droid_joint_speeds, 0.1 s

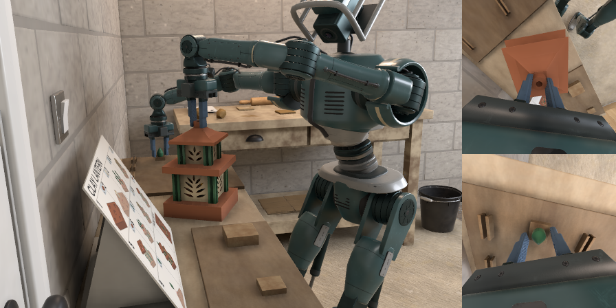R joints 91 89 -108 64 97 -74 -117, 327 -688 39, 1 -1 -100, -100 0 -1, 44. L joints 109 -14 -92 53 -71 96 -95, 462 -131 255, -1 0 -100, -30 95 0, 26. Torso joints 394. Base. Camera 1089 965 479, -54 -81 -24, -83 56 -3

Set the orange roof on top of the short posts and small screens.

[0.00, 0.01, 0.00, 0.01, 0.00, 0.00, 0.00, 0.60, 0.00, 0.00, 0.00, 0.01, 0.00, 0.00, 0.01, 0.86, 0.000, 0.000, 0.000, 0.00]
